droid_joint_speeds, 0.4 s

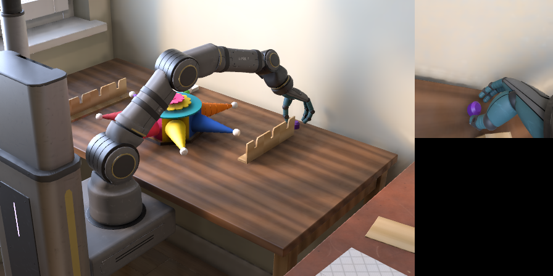R joints 13 40 4 67 -29 45 46, 641 -146 27, 0 0 -100, 76 -64 0, 37, tips 13 14 104, 20 64 106, 5 64 105. Torso joints 308. Base. Camera -812 -1034 844, 68 57 -46, 65 -76 1

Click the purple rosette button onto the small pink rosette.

[-0.01, 0.01, -0.02, 0.03, -0.01, -0.04, 0.03, 0.71, 0.000, 0.007, 0.000, 0.000, -0.017, 0.000, 0.000, -0.014, 0.000, 0.000, 0.000, 0.000, 0.000]
